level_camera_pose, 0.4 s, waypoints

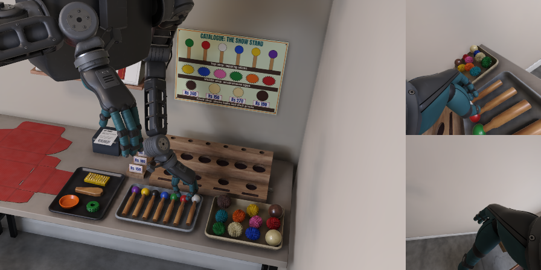R -132 503 791, 0 100 0, 68 0 -73, 96, tips 15 -12 123, 21 106 124, 4 106 125, -13 107 122. L 3 1098 1338, 2 100 7, -98 1 19, 18, tips 15 -30 125, 24 -63 125, 7 -63 125, -10 -40 66. Base. Camera 1170, 4 53 85, 100 -7 0
R467626448500600500568500427096t500500500i500500500m500500500r500500500 L501775585502600507402501519018t500500500i500500500m500500500r500500500 B500500500

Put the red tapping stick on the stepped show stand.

L500787586502600509402500520018i500500501
